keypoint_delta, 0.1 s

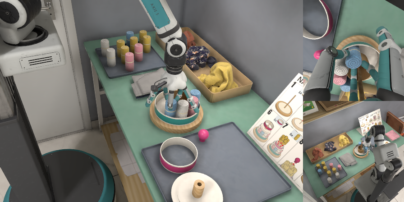R 100 673 790, 2 100 -1, 18 0 98, 42, tips 0 -29 146, 89 -29 145, 18 24 146, -16 24 146, -99 -32 140. Base. Camera 1574, 2 65 76, 100 -3 0

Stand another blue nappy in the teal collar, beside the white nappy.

R500489499497500486503500516t500491500i513496492m505507500r495506500l494498496 B500500500
